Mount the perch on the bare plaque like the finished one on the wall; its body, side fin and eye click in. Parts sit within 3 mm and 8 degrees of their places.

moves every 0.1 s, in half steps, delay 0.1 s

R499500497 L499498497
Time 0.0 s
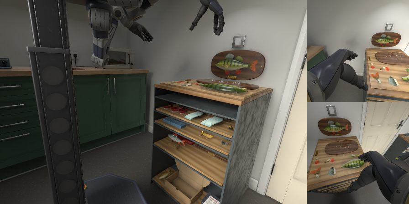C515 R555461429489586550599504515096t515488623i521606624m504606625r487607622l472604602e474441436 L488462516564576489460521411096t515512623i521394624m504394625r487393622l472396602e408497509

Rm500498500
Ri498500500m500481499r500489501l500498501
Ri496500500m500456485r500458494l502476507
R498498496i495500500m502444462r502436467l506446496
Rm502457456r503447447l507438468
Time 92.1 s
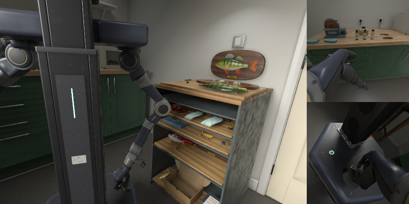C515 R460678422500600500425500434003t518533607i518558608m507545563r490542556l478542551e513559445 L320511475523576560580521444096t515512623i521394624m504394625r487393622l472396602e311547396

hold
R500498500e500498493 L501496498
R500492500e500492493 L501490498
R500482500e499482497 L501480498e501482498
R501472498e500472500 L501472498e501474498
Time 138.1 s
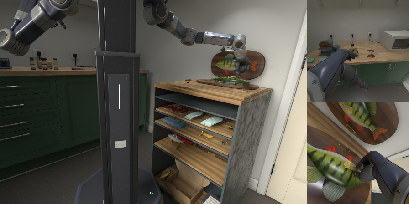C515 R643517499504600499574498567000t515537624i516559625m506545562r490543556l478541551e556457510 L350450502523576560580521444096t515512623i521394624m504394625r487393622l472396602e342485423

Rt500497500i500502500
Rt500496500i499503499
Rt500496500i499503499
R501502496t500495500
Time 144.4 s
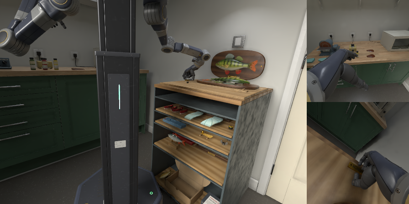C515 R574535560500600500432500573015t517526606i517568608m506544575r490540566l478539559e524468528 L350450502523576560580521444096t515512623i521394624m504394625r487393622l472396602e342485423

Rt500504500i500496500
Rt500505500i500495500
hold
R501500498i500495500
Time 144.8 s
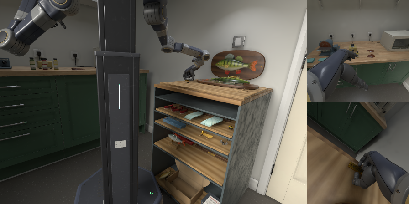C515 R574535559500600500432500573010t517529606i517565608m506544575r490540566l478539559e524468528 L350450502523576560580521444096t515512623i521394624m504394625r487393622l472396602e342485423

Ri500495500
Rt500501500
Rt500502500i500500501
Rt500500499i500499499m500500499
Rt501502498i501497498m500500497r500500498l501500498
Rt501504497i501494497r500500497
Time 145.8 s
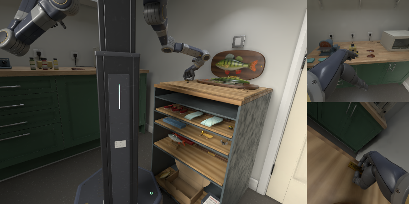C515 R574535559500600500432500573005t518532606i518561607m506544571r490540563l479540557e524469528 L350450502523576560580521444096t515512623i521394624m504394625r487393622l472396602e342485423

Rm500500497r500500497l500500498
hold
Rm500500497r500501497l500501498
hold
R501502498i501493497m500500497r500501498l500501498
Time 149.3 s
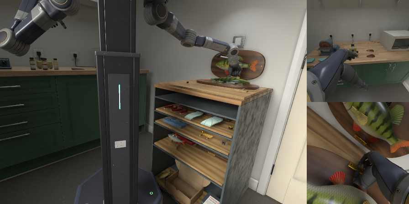C515 R647527528499600500573501568006t518532606i518561608m506545563r490543556l478542551e555459509 L350450502522576560580521444096t515512623i521394624m504394625r487393622l472396602e342485423

R498496496
hold
R498496499
hold
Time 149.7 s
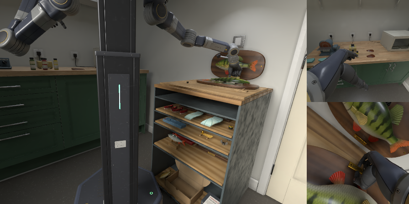C515 R647526527499600500573501568006t517532606i518561608m506545563r490543556l478542551e555459509 L350449502522576560580521444096t515512623i521394624m504394625r487393622l472396602e342485423

hold
R498500499
R499502502
R499502502500502500500
R500502500
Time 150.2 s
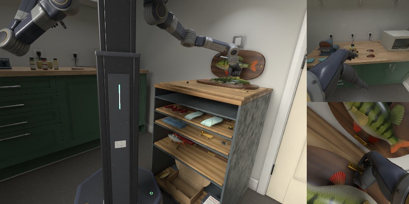C515 R647527528499600500573501568006t517532606i518561608m506545563r490543556l478542551e555460509 L350449502522576560580521444096t515512623i521394624m504394625r487393622l472396602e342485423

R498506499
R499510497
R498512499
R497512498
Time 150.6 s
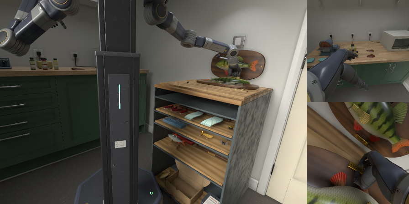C515 R647529528499600500574501568006t517532606i518561608m506545563r490543556l478542551e555460508 L350450502523576560580521444096t515512623i521394624m504394625r487393622l472396602e342485423

hold
hold
hold
R499500497t500503499i501494497
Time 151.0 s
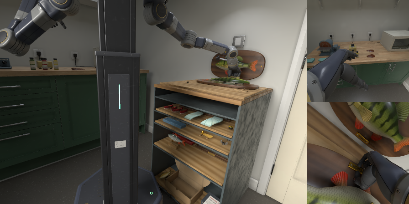C515 R647530528499600500574501568006t517532606i518561608m506545563r490543556l478542551e555461508 L350450502523576560580521444096t515512623i521394624m504394625r487393622l472396602e342485423

Rt500501499i500498499
Rt500499500i500501500
Rt500498500i500502500
Rt500496501i500504500
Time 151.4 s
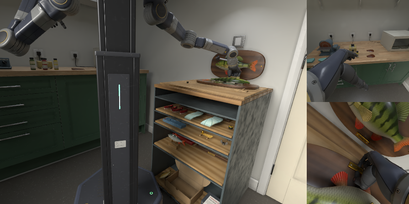C515 R647530528499600500574500568006t517532606i518561608m506545563r490543556l478542551e555461508 L350450502523576560580521444096t515512623i521394624m504394625r487393622l472396602e342485423

Rt500495501i500505500
Ri499504500
Rt499497499i499503500
R499496497
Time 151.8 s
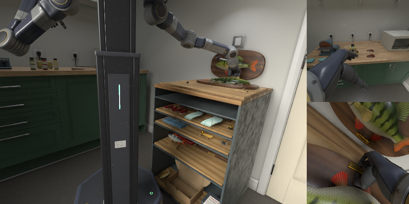C515 R647530528499600500574501568013t517527607i518566607m506545563r490543556l478542551e555461508 L350450502523576560580521444096t515512623i521394624m504394625r487393622l472396602e342485423

R499478497
R497456498t500501500m500500501r500499501l500500501
R476440496501492498500m500499505r500498503l501498503
R452436489501482498500m500498507r500497505l501497504
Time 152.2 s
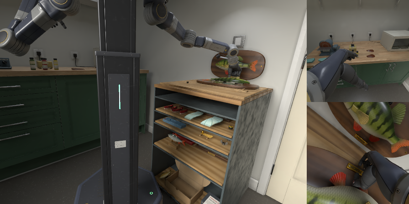C515 R647526528499600500574501568015t517526606i517567607m506545563r490543556l478542551e555460510 L350449502522576560580521444096t515512623i521394624m504394625r487393622l472396602e342485423

R422452484500472500500m500498508r500499506l500499504e457482550
R396472479499462502500m500500507r500499507l501499506e448490549
R380488477499456502500t501505499i501495499m500501504r500500504l501500504e445506543
R377498475499454502500t501501500i500498500m500501503r500500503l501499503e445514535
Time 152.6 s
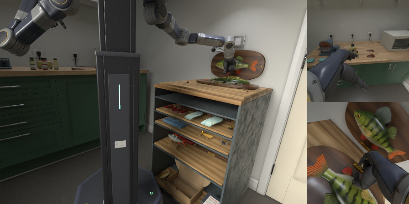C515 R631516525500600500559500581013t517527606i517567607m506543572r490541563l478540556e545456520 L350450502522576560580521444096t515512623i521394624m504394625r487393622l472396602e342485423

R375500474501454503500t501508498i501493498m500500499r500501500l501500500e447516529
R374500476501454503500t500499501i500501501m500500501r500500501l500500501e451518523
R374502476501452503500e449524519
R375502474499452502500e447528515
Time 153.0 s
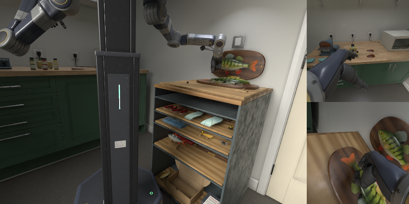C515 R604515521501600500529500596005t518532605i518562606m506543573r490541565l479539559e533460527 L350450502522576560580521444096t515512623i521394624m504394625r487393622l472396602e342485423

R375502474499454502500e447528510
R380504475501456503500t500499500e451506515
R393518476501460503500e462482520
R411530481501466503500e472470520
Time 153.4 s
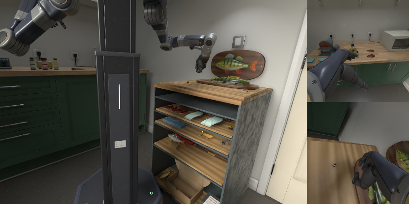C515 R577516516501600500495500600010t517529606i518565608m506543575r490540566l479539560e521464531 L350450502523576560580521444096t515512623i521394624m504394625r487393622l472396602e342485423

R443538488498478503500e484476513
R473538494498488503500e498482506
R491526496e503492502
R498512496e502498501
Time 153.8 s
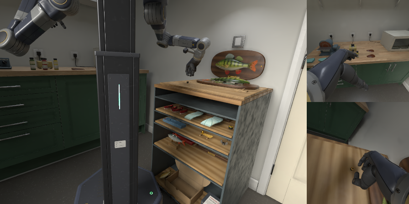C515 R564523513500600500477500597011t517528606i518565608m506543575r490540566l479539560e517459533 L350450502523576560580521444096t515512623i521394624m504394625r487393622l472396602e342485423

R499504497
hold
hold
hold
hold
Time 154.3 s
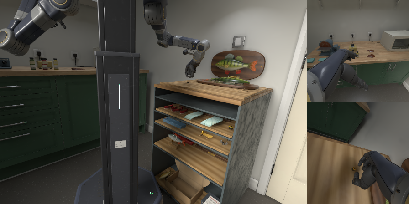C515 R564525513500600500477500597011t517528606i518565608m506543575r490540566l479539560e518459533 L350450502523576560580521444096t515512623i521394624m504394625r487393622l472396602e342485423

hold
hold
R501502498
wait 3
R499516509
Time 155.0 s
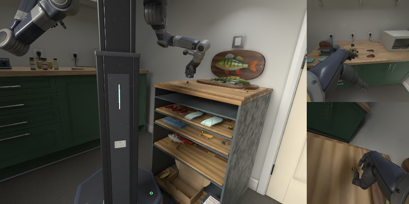C515 R564525513500600500477500597011t517528606i518565608m506543575r490540566l479539560e518459533 L350450502523576560580521444096t515512623i521394624m504394625r487393622l472396602e342485423

R498534518501500498500
R498536513
R499526504
R501514498
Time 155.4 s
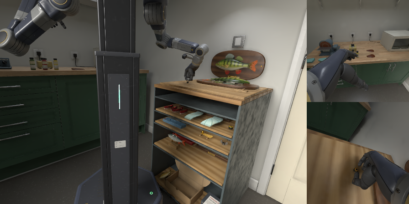C515 R564531516500600500477500597011t517528606i518565608m506543575r490540566l479539560e516461533 L350450502523576560580521444096t515512623i521394624m504394625r487393622l472396602e342485423

hold
hold
Rt500504500i500496500
Rt500505500i500495500
Ri500495500
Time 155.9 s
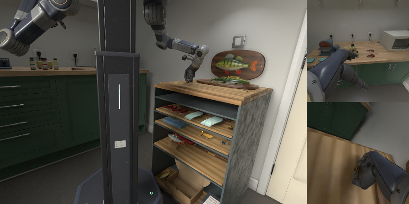C515 R564533516500600500477500597010t517529606i518565608m506543575r490540566l479539560e516462533 L350450502523576560580521444096t515512623i521394624m504394625r487393622l472396602e342485423

Ri500495500
Ri501495500
Rt500501500i501495500
Rt500502500i501495500
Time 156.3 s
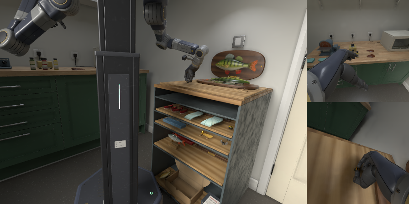C515 R564532516500600500477500597002t517534606i518558608m506543574r490540566l479539560e516462533 L350450502523576560580521444096t515512623i521394624m504394625r487393622l472396602e342485423

Rt500500499i500499499
Rt500503498i500497498m500500498r500500498l500500498
Rt501504497i501496497m500500497r500500497
Rm500500497l501500497
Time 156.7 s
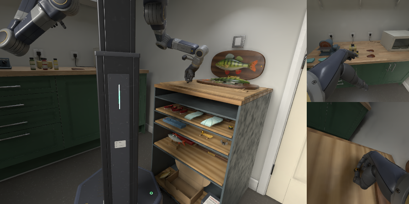C515 R564532516500600500477500597002t517533606i519557608m506543574r490540566l479539560e516462533 L350450502523576560580521444096t515512623i521394624m504394625r487393622l472396602e342485423

Rt501505498i501495498m500500497r500500497l501501497
Ri501494497m500500497r500500497
Rm500500497l501500498
Rm500500497r500500497l500500498
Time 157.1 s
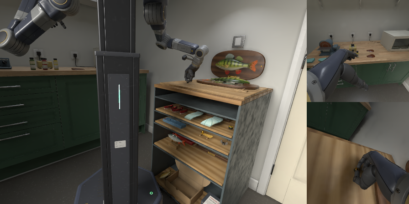C515 R564532516500600500477500597002t518534607i519557608m506544570r490540562l479540556e516462533 L350450502523576560580521444096t515512623i521394624m504394625r487393622l472396602e342485423

R500498500
R501482498m500500497r500501497l500500498e502486504
R502462497e503478507
R512442493500504500500m500500497r500501498l500501498e507472507
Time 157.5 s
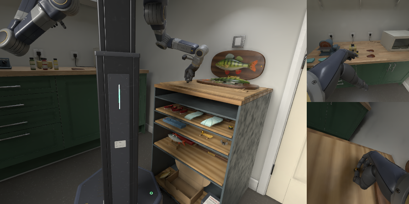C515 R564531516500600500477500597002t518533607i519557608m506544567r490540559l479540554e516461533 L350450502523576560580521444096t515512623i521394624m504394625r487393622l472396602e342485423

R524430490500508500500e524450507
R548434482500516500500e548438501
R573450474500526500500m500501498r500501499l500501499e564452487
R594472467500532500500e572474476
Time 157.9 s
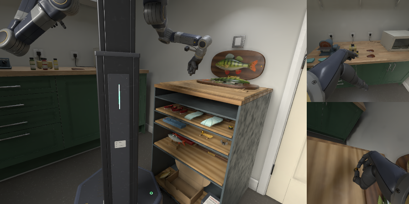C515 R569517514501600500484500599002t518533607i519557608m507544564r490541557l478541552e522451534 L350450502523576560580521444096t515512623i521394624m504394625r487393622l472396602e342485423

R607488463500536500500e576488466
R612496462500538500500t500505497r499501499e574492461
R612500462500540500500e568492459
R611500461501540498500
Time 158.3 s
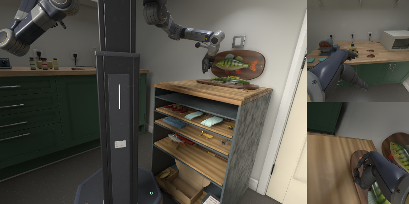C515 R592514507500600500510500600002t518533607i519557608m506545563r490542556l478542551e538447527 L350450502523576560580521444096t515512623i521394624m504394625r487393622l472396602e342485423

R609498463501540498500
R609498463500540500500
R611500464499540497500
R612502462499540497500
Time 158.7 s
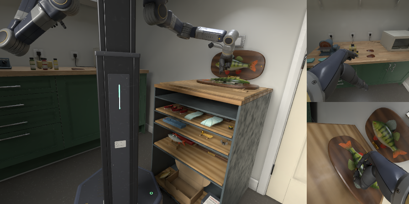C515 R616513499499600500539500592002t518534607i519557608m507545563r490543556l478542551e552447517 L350449502523576560580521444096t515512623i521394624m504394625r487393622l472396602e342485423

R609502463501538498500
R601504464501536498500e542500441
R591508469499532497500
R564512480499524497500
